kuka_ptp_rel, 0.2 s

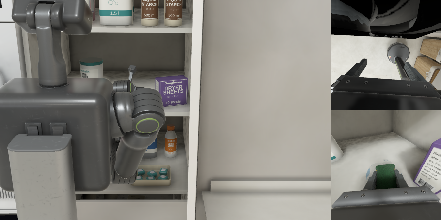R joints 33 -12 117 151 83 8, 632 -184 1262, 88 -22 -41, -25 -97 0, 48. L joints 1 145 138 -46 53 -147, 310 321 1309, 0 0 -100, 0 -100 0, 110. Torso joints 895. Camera -954 -268 1788, 94 -2 -35, -1 -100 1

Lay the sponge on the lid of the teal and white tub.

R: PTP_REL {A1 0.63, A2 1.57, A3 -0.58, A4 -1.76, A5 1.30, A6 2.57}
R: GRIP(45.7)
L: PTP_REL {A1 -0.20, A2 0.32, A3 -0.08, A4 0.25, A5 -0.25, A6 -0.25}
